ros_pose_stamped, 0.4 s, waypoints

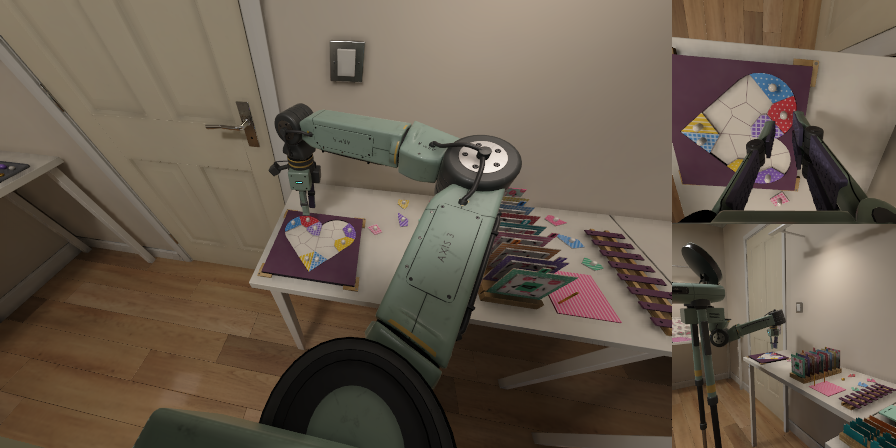R 701 185 76, 0 0 -100, 100 8 0, 22. Base. Head 10 48. Camera 233 14 538, 66 12 -74, 17 -98 0
pose: {position: {x: 0.7007, y: 0.1853, z: 0.0758}, orientation: {x: 0.677, y: 0.736, z: -0.001, w: 0.001}}
gripper: {position: 0.0216}
base: {forward: 0.0000, left: 0.0000, turn_left: 0.000}
head: {pan: 0.175, tilt: 0.836}

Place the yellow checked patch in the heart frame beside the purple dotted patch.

pose: {position: {x: 0.7009, y: 0.1848, z: 0.0756}, orientation: {x: 0.677, y: 0.736, z: -0.001, w: 0.000}}
base: {forward: 0.0132, left: -0.0344, turn_left: 0.000}
